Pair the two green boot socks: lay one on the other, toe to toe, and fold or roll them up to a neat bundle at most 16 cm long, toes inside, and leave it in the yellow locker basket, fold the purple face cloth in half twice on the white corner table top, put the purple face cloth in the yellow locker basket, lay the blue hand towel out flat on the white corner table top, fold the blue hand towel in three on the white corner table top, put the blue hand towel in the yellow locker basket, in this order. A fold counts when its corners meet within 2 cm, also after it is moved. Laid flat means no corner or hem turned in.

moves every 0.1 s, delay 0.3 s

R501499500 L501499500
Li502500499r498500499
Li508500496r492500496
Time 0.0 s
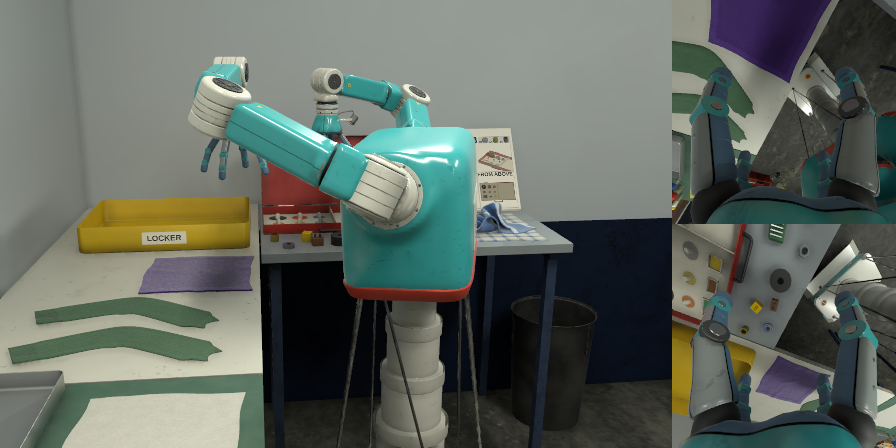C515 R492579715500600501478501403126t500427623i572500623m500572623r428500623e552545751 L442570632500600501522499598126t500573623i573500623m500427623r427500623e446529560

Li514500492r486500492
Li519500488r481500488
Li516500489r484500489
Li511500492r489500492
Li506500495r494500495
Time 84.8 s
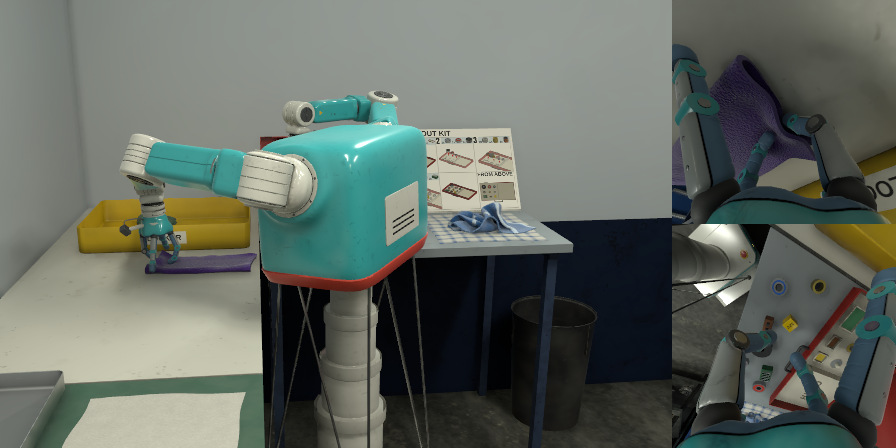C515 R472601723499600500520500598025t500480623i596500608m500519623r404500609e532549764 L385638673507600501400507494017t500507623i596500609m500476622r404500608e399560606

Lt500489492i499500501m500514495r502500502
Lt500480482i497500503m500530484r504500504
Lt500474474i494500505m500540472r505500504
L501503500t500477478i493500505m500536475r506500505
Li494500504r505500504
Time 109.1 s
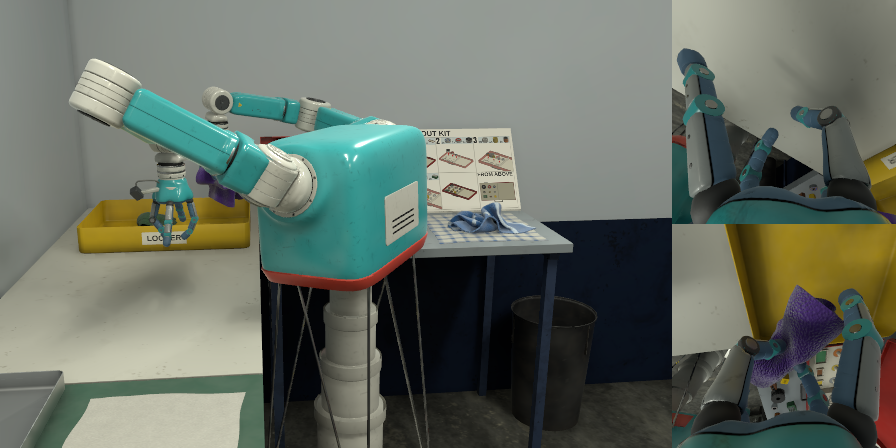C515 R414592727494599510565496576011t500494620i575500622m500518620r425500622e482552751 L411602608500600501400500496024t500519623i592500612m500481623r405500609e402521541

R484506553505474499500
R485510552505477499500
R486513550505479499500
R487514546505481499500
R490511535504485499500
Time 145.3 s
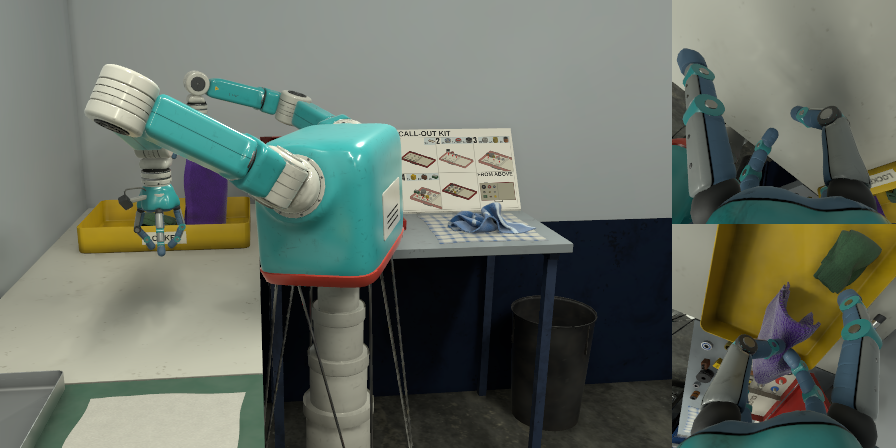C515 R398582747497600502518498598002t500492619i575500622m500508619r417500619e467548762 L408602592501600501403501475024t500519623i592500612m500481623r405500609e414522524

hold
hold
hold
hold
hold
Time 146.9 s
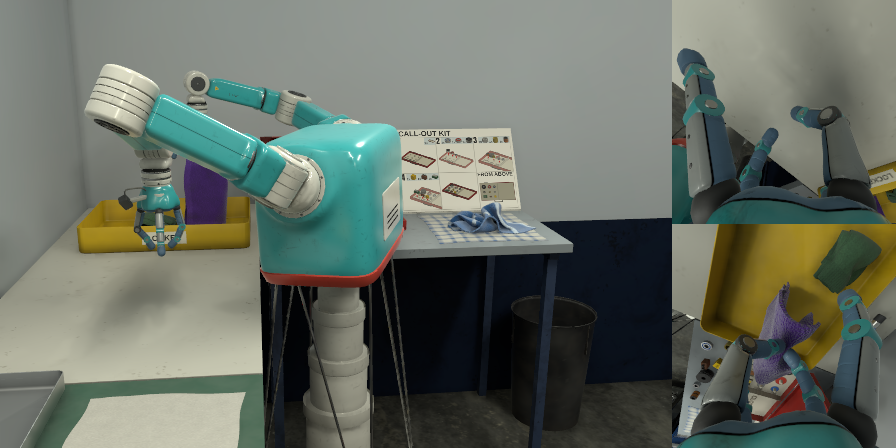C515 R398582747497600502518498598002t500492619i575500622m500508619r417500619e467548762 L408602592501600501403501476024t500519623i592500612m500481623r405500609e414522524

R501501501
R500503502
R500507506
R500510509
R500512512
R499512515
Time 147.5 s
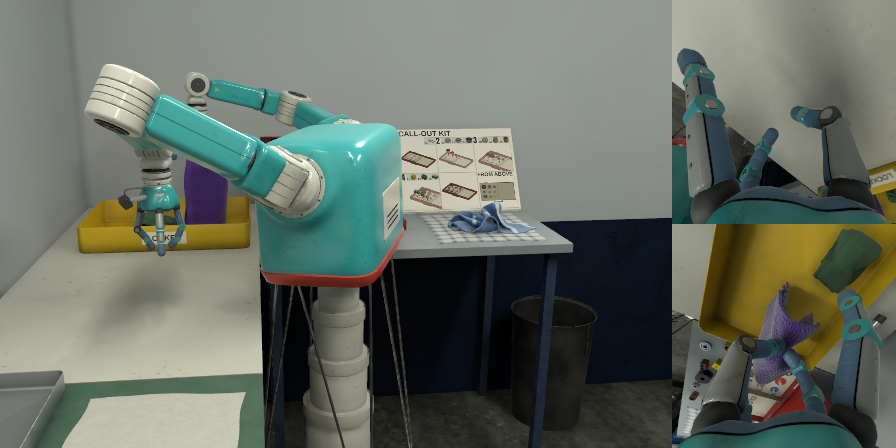C515 R398583747497600502518498598002t500492619i575500622m500508619r417500619e467549762 L408602592501600501403501476024t500519623i592500612m500481623r405500609e414522524

R499512517500500501500
R499513519
R499514521
R498515521
R498516521
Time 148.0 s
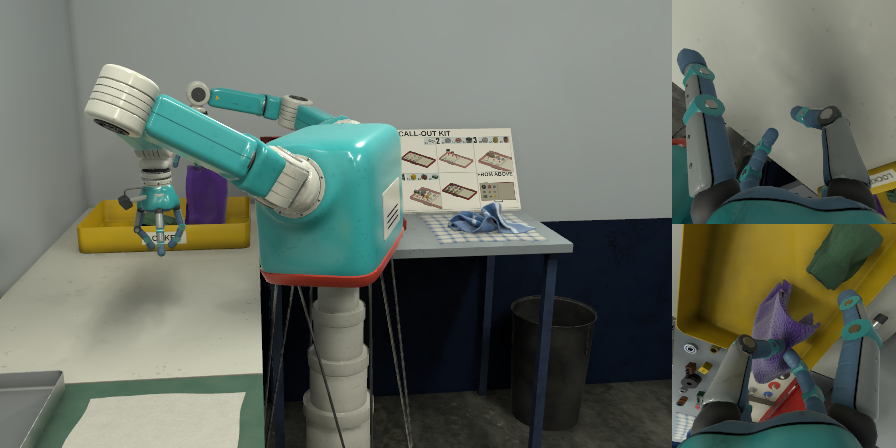C515 R397590755497600502518499598002t500492619i575500622m500508619r417500619e469552763 L408602592501600501403501476024t500519623i592500612m500481623r405500609e414522524

R498517522
R498517523
R498517522
R499517521
R499516520
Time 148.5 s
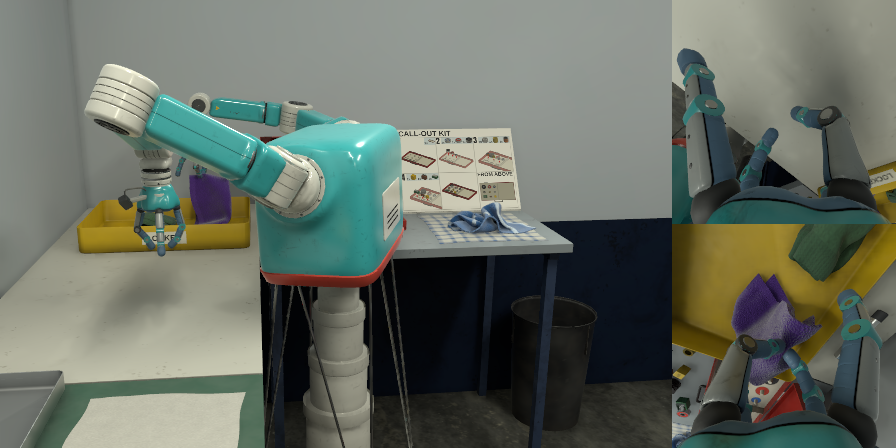C515 R395600767497600502518499598002t500492619i575500622m500508619r417500619e469556764 L408602592501600501403501476024t500519623i592500612m500481623r405500609e414522524

R499515519
R498514518
R498513516
R499512515
R500509512
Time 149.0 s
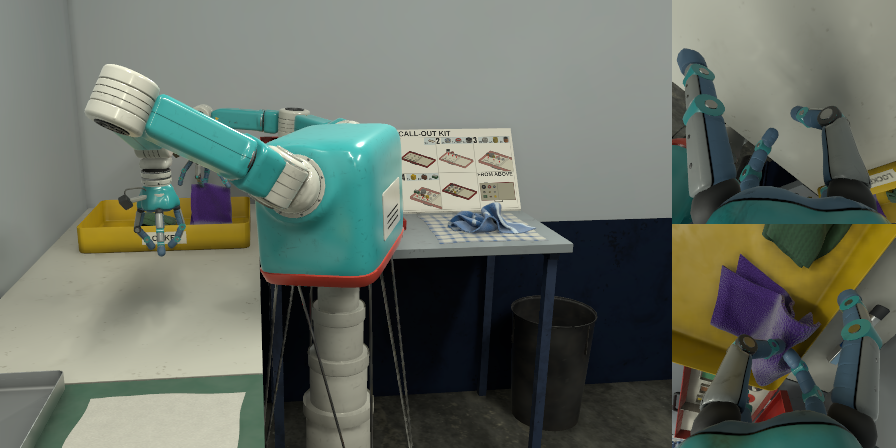C515 R394609778497600502518499598002t500492619i575500622m500508619r417500619e467560764 L408602592501600501403501475024t500519623i592500612m500481623r405500609e414522524

R500505508
R500501504
hold
hold
hold
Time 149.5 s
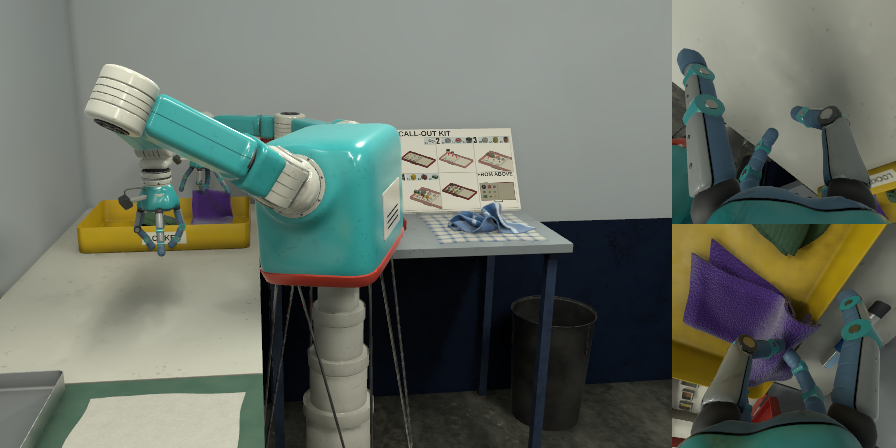C515 R393615785497600502518499598002t500492619i575500622m500508619r417500619e464563762 L408602592501600501403501475024t500519623i592500612m500481623r405500609e414522524

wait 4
R501494496
R502490491
R504483485501500500500
R505478480
R505474476
R505473474
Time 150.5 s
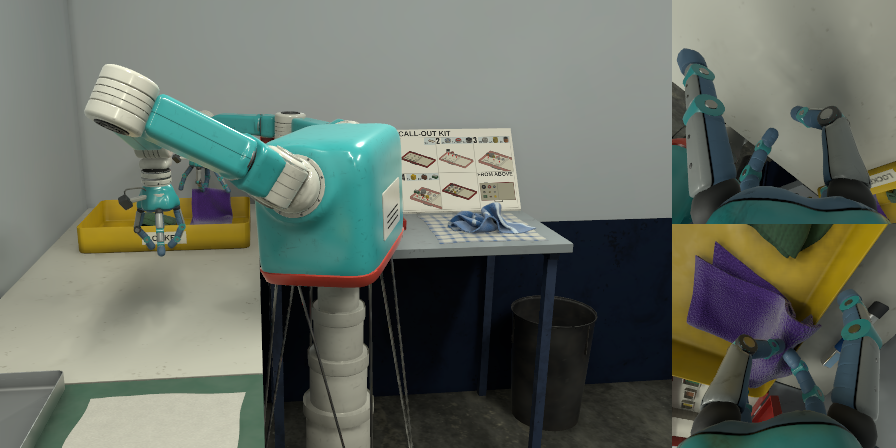C515 R394613782497600502518498598002t500492619i575500622m500508619r417500619e466562763 L407602592501600501403501476024t500519623i592500612m500481623r405500609e414522524

R505473473
R505474473
R505474474
R505474474
R505476474
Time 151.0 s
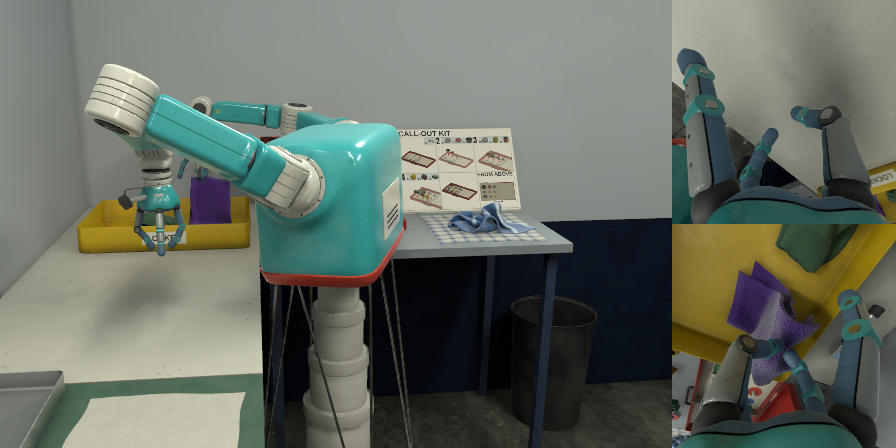C515 R396601771497600503518497598002t500492619i575500622m500508619r417500619e469557764 L408602592501600501403501476024t500519623i592500612m500481623r405500609e414522524

R506479474
R506483474
R505487475
R505489475e499492498
R505490474
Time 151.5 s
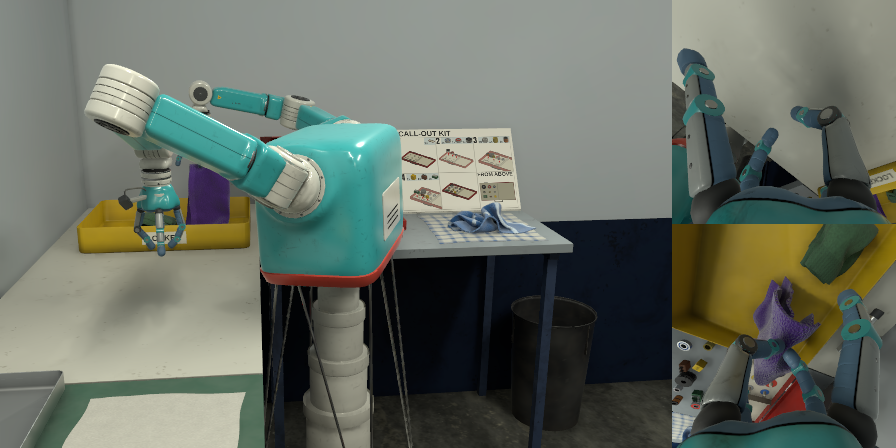C515 R398589757496600503518498598002t500492619i575500622m500508619r417500619e470552764 L408602592501600501403501476024t500519623i592500612m500481623r405500609e414522524

R505490475
R505490475
R505492476
R505494478
R505496481
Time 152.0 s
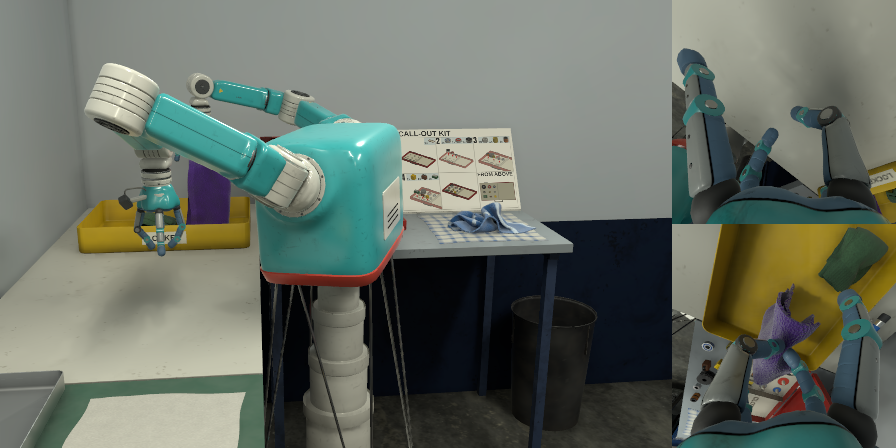C515 R400583743496600503518498598002t500492619i575500622m500508619r417500619e469548763 L408602592501600501403501476024t500519623i592500612m500481623r405500609e414522524

R505497482
R504498482
R504498482
R504499483
R504499484
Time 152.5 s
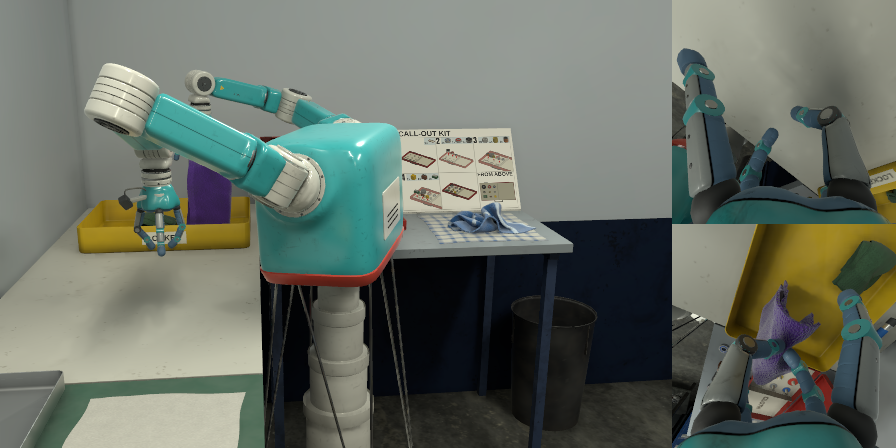C515 R403581732496600503518498598002t500492619i575500622m500508619r417500619e467547761 L408602592501600501403501476024t500519623i592500612m500481623r405500609e414522524

R504499486
R503500487
R502500488
R502500490
R502500493
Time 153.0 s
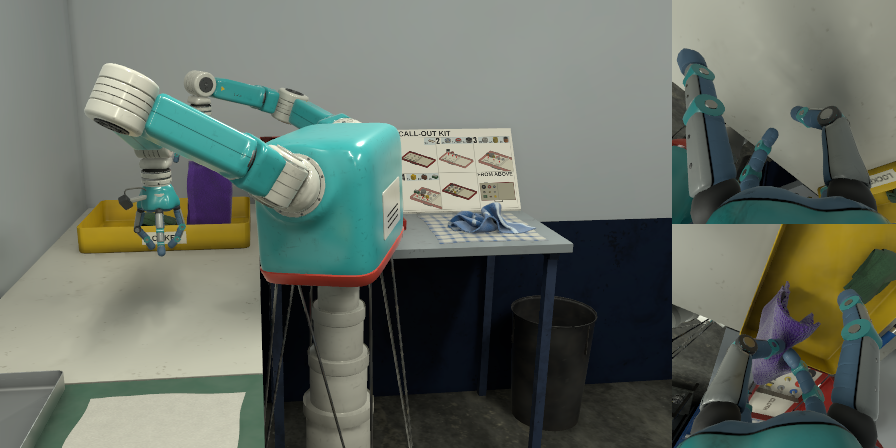C515 R404581723496600503518498598002t500492619i575500622m500508619r417500619e465547760 L408602592501600501403501476024t500519623i592500612m500481623r405500609e414522524

R501500495
hold
hold
R501498500
hold
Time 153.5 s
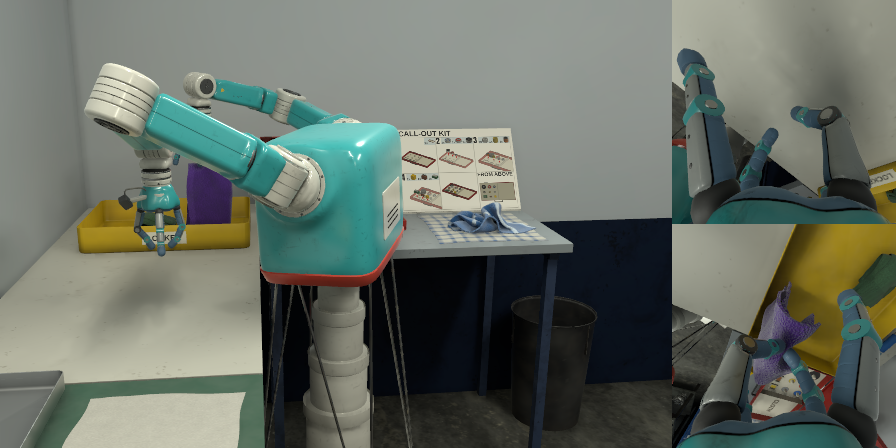C515 R405582718496600503518498598002t500492619i575500622m500508619r417500619e463547759 L408602592501600501403501476024t500519623i592500612m500481623r405500609e414522524

hold
hold
hold
hold
hold
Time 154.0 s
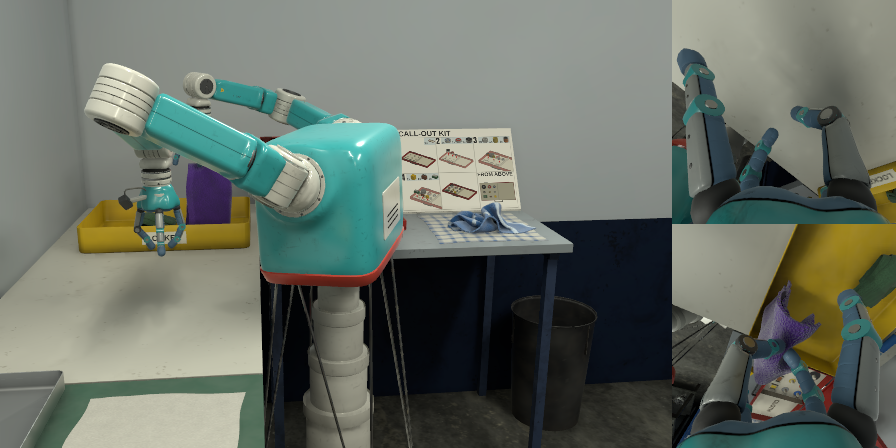C515 R405582718496600503518498598002t500492619i575500622m500508619r417500619e463547759 L408602592501600501403501476024t500519623i592500612m500481623r405500609e414522524

hold
hold
R501501500
R501504502
R501507505500501499500
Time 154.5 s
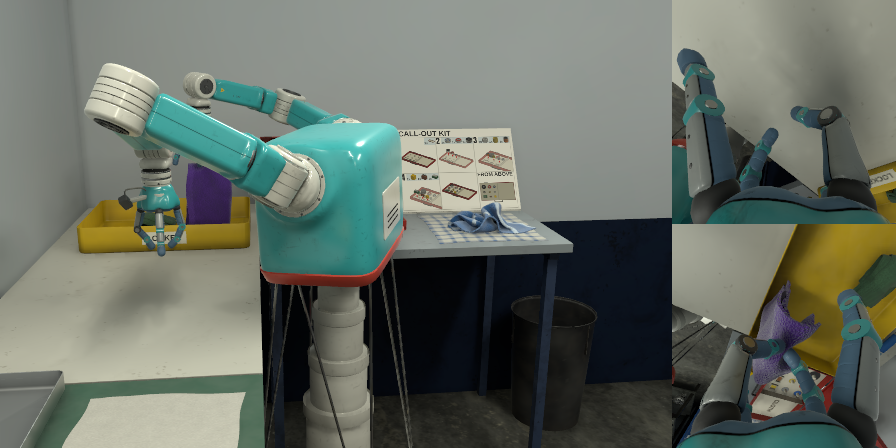C515 R405582718496600503518498598002t500492619i575500622m500508619r417500619e463547759 L408602592501600501403501476024t500519623i592500612m500481623r405500609e414522524

R501510507499501499500
R500512510
R500512513
R499513516
R499514517
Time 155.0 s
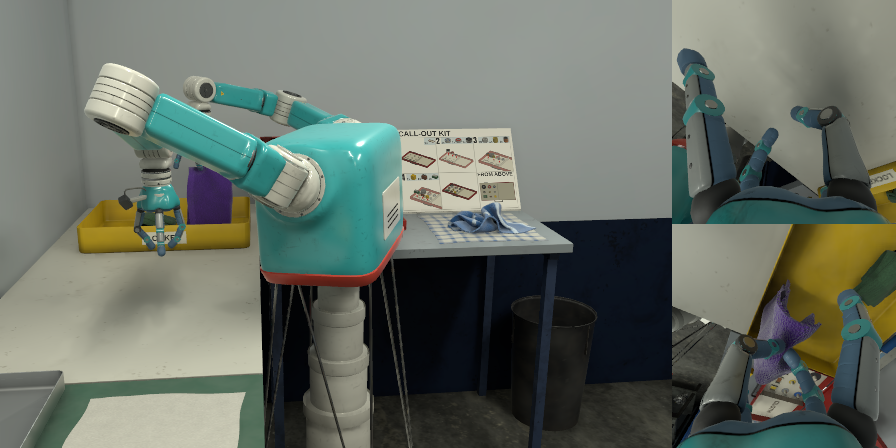C515 R405585720497600502519498598002t500492619i575500622m500508619r417500619e464549760 L408602592501600501403501476024t500519623i592500612m500481623r405500609e414522524

R499516518
R498517520
R498518521
R498519521
R499520521
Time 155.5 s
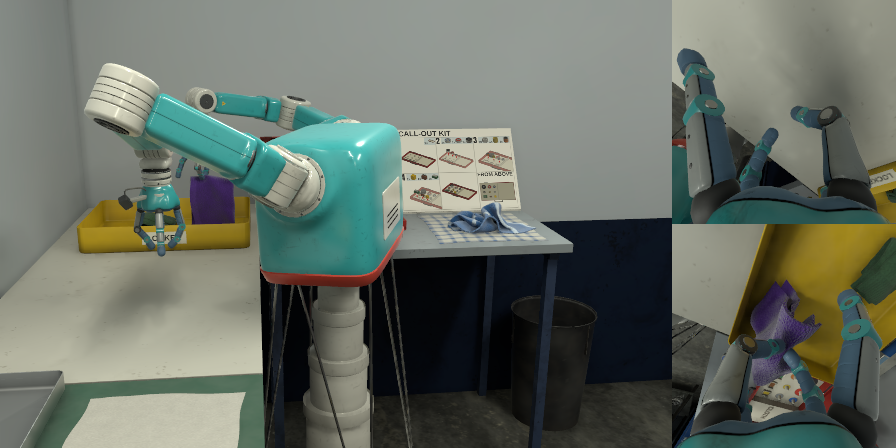C515 R404594729497600502519498598002t500492619i575500622m500508619r417500619e467553763 L408602592501600501403501476024t500519623i592500612m500481623r405500609e414522524

R499521522
R498521522
R498520521
R498520521
R499520522
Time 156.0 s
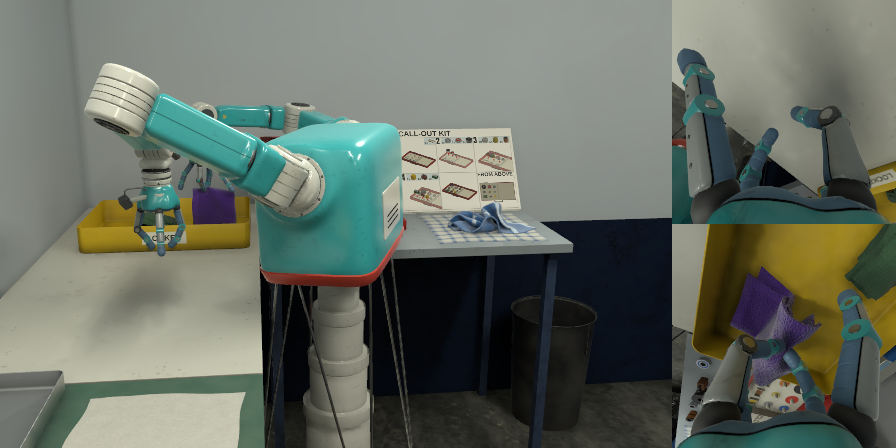C515 R403605740498600502519498598002t500492619i575500622m500508619r417500619e471558765 L408602592501600501403501476024t500519623i592500612m500481623r405500609e414522524

R499521522500500501500
R498521522
R498520522
R498520522
R498518521
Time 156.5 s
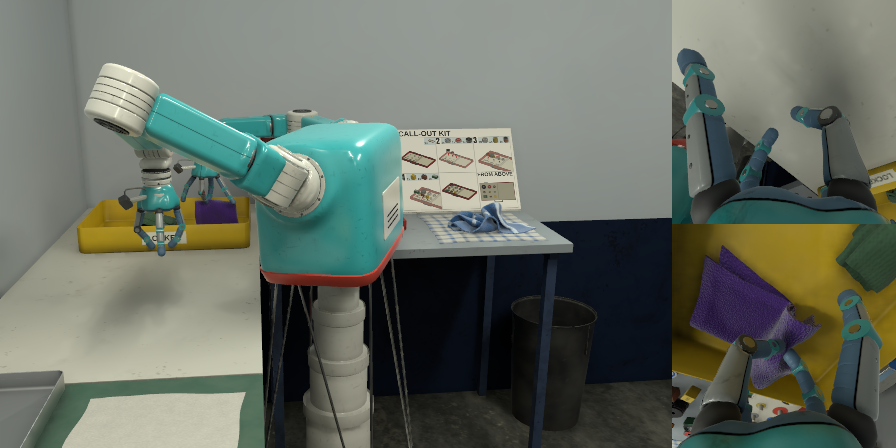C515 R401617752497600502519498598002t500492619i575500622m500508619r417500619e474563767 L408602592501600501403501476024t500519623i592500612m500481623r405500609e414522524

R499515520
R498512519
R499510518
R499507516
R499504513
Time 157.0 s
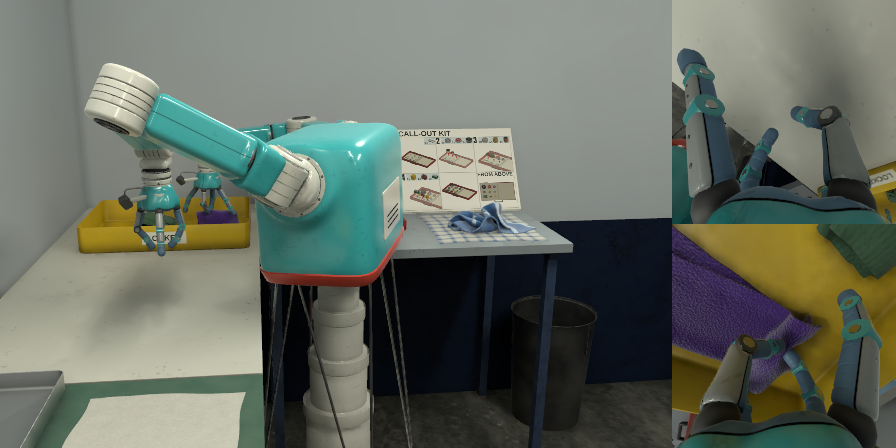C515 R400628764497600502519499598002t500492619i575500622m500508619r417500619e474567767 L408602592501600501403501476024t500519623i592500612m500481623r405500609e414522524

R499502509
R500500506
R500499503
hold
hold
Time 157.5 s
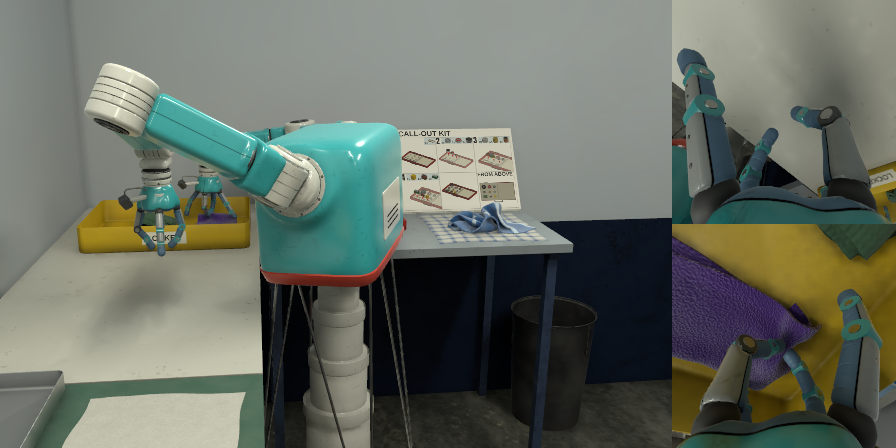C515 R399632772497600502519499598002t500492619i575500622m500508619r417500619e472570766 L408602592501600501403501476024t500519623i592500612m500481623r405500609e414522524

R501496499503500500500
R501494498506500501500
R501491496510500502500
R501488495514500502500
R501487494516500502500
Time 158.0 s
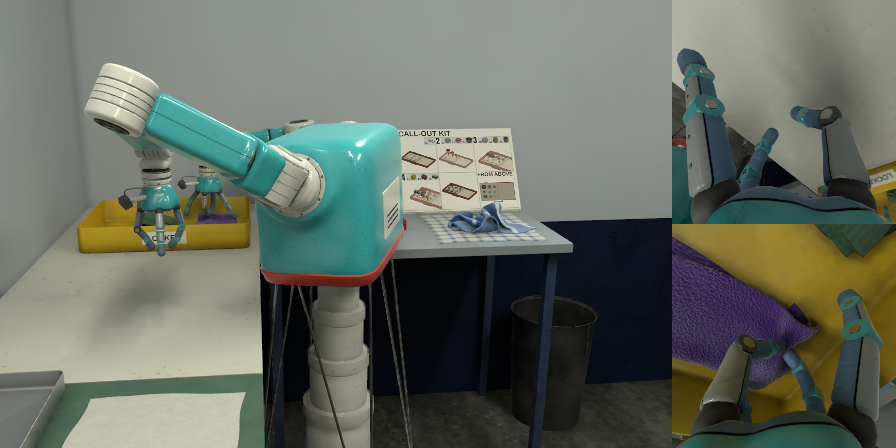C515 R399632773497600504519497598002t500493619i575500622m500508619r417500619e472569766 L408602592501600501403501476024t500519623i592500612m500481623r405500609e414522524

R502488495515500501500
R501490496512500501500
R501493497508500501500
hold
R501498500
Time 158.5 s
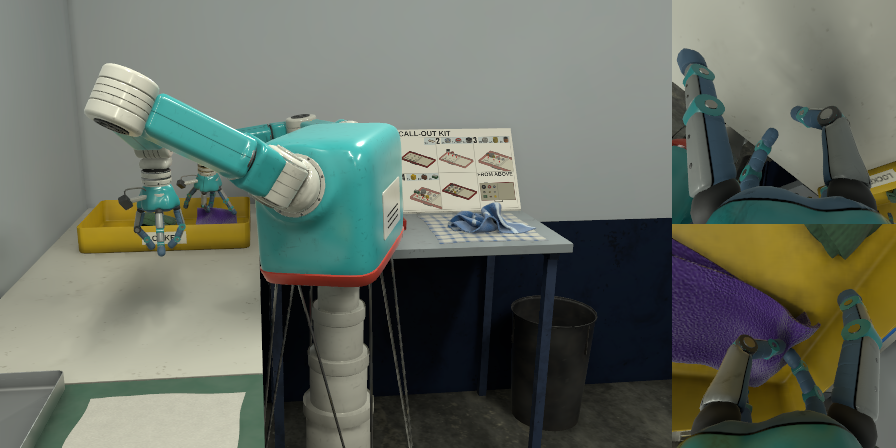C515 R399626771494596528519474595002t500493619i575500622m500508620r417500619e473565767 L408602592501600501403501476024t500519623i592500612m500481623r405500609e414522524

hold
hold
hold
hold
hold
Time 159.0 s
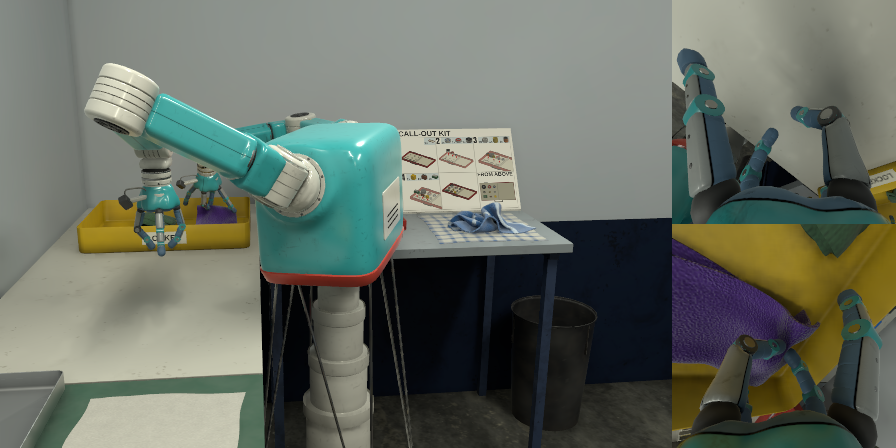C515 R399625771493594534519467593002t500493619i575500622m500508620r417500619e473565767 L408602592501600501403501476024t500519623i592500612m500481623r405500609e414522524

R501499500
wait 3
R501500500
R501500501
R500500502
R500500502
R501500502
R501499503t500519485m500470473
R501498503t500517488m500472477
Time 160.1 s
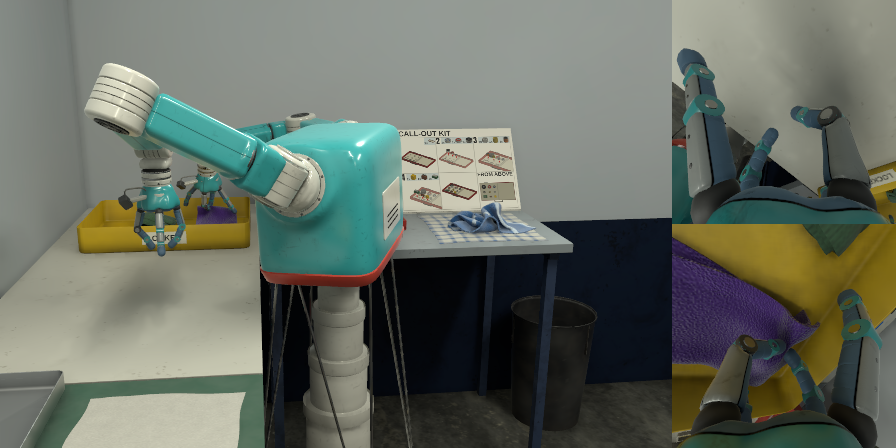C515 R399625771493594534519467593002t500493619i575500622m500508620r417500619e473565767 L408602592501600501403501476024t500519623i592500612m500481623r405500609e414522524

R501498503t500516489i501500500m500474479
R501498503t500511493i506500497m500480486r496500497
R502498503t500499500i514500492m500496497r493500495
R502498503t500490504i519500488m500509503r488500491
R501498503t500488504i515500490m500511503
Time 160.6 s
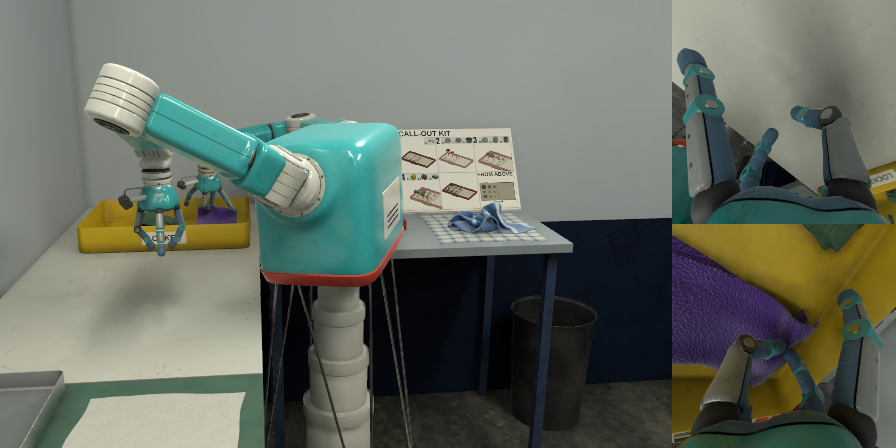C515 R399626773493594534519467593002t500493619i575500622m500508620r417500619e474565767 L408602592501600501403501476024t500519623i592500612m500481623r405500609e414522524

R501498503t500485503i510500492m500515503
R501499503t500493501m500508502r495500495
R502499503t500494500m500508501
R502498503m500504500
R501498502r498500498
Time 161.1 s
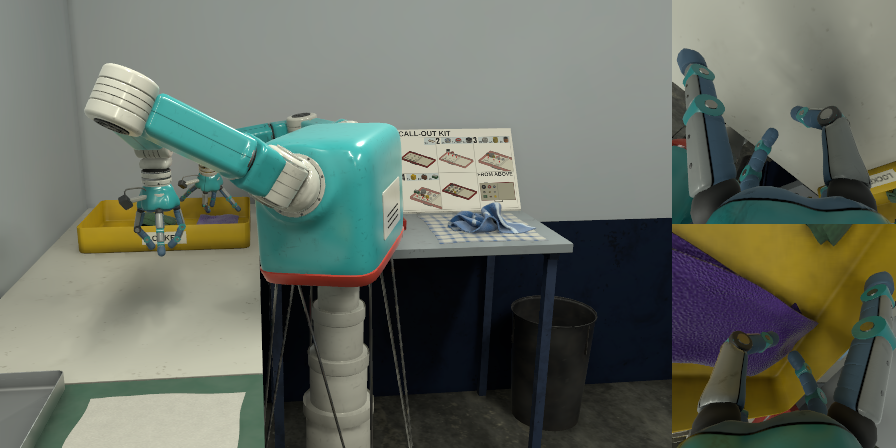C515 R399626774493594534519467593023t500481623i594500611m500518623r407500611e474565767 L408602592501600501403501476024t500519623i592500612m500481623r405500609e414522524

Ri500500501r498500498
Rr498500498
Ri500500501
R501498499r498500498
R500495498499500499500r498500498
